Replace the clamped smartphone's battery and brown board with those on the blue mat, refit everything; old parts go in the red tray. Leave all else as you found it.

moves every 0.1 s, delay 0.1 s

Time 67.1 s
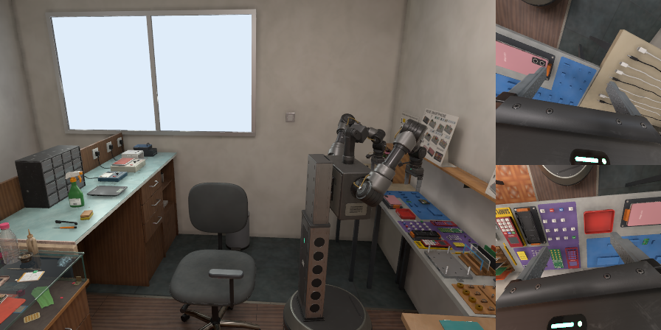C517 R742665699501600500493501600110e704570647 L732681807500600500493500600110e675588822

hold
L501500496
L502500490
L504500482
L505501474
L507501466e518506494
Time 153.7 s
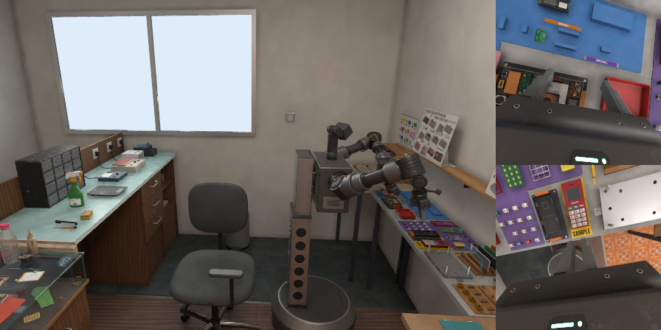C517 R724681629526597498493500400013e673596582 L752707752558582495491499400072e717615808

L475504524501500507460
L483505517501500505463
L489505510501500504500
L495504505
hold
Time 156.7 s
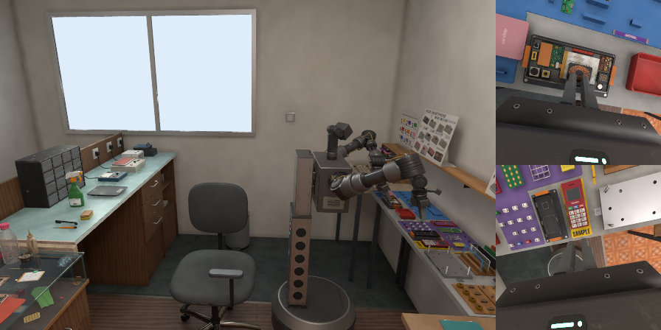C517 R725681629526597498493500400013e673596582 L742710762550587496491500400010e714616815

hold
hold
hold
L504498503
L510496508
L519496515
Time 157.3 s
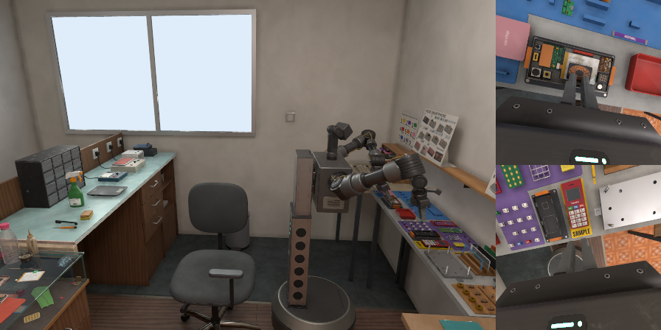C517 R725681629526597498493500400013e673596582 L743708762550587496491500400010e712616818

L527497520e488505525
L535499526e486508528
L541499530e486511527
L543500533e488512523
L544500534
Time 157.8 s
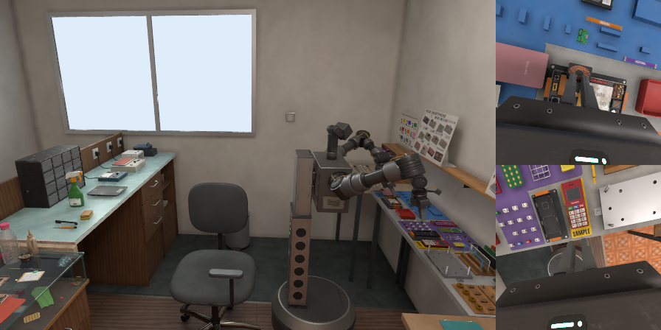C517 R724681629526597498493500400013e673596582 L757707773549587496491500400010e707619829

L543502533
L539505529
L530512522
L519517515
L509517507
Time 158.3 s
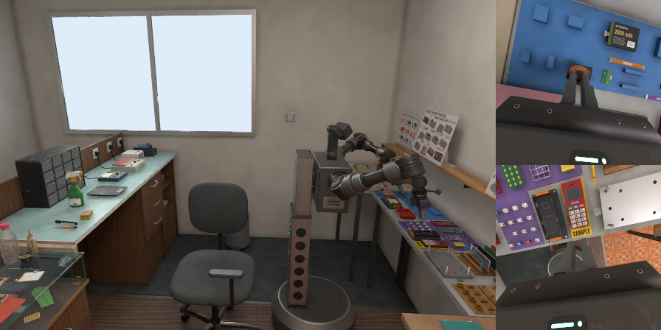C517 R725681629526597498493500400013e673596582 L779711790549587496491500400010e705627834

L503513502
L500508500
L500505499
hold
L500501500500500500510
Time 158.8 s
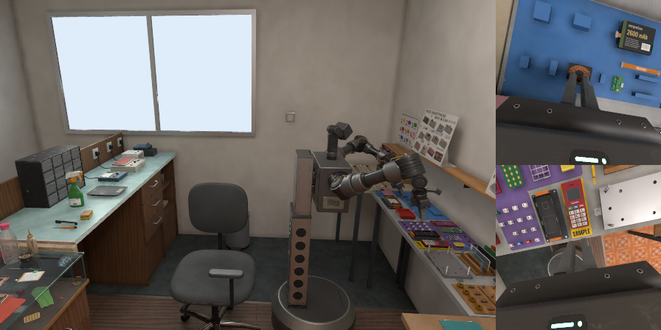C517 R724681629526597498493500400013e673596582 L780716791550587496491500400010e706630834

L499500500500500500507
hold
hold
hold
hold
L500494500
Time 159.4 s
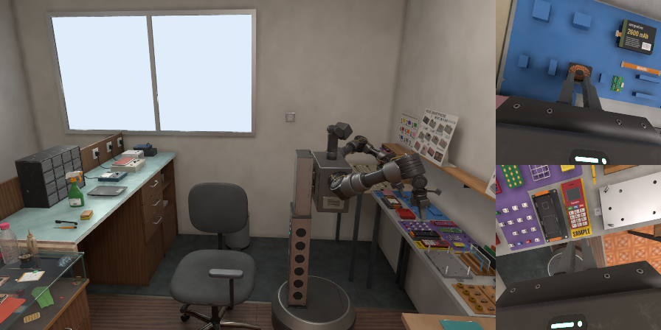C517 R725681629526597498493500400013e673596582 L780716791550587496491500400017e706630834

L499488500
L496482496e497485499
L490480490500500501500e499484496
L481483480500500503500e501485493
L472490471500500504540e505487488
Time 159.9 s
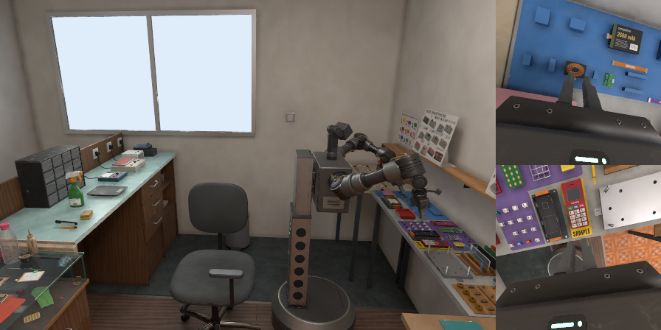C517 R724681629526597498493500400013e673596582 L777709788549587496491500400017e705625833

L466496465501500505540
L464499463501500505540
L464501464501500505540
L466501466500500505532
L472502472500500505500
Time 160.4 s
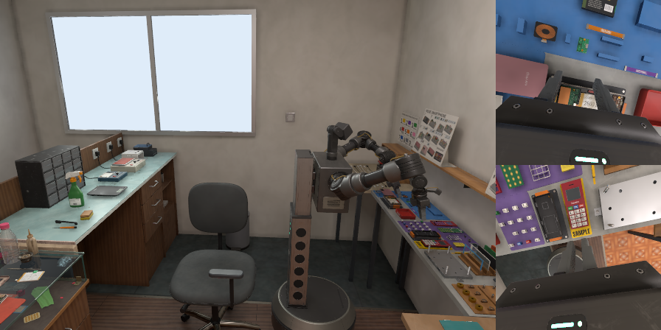C517 R725681629526597498493500400013e673596582 L758708769541591497492500400062e710618823

L477503477500500504500
L484505484
L490505490500500502500
L496504496
hold
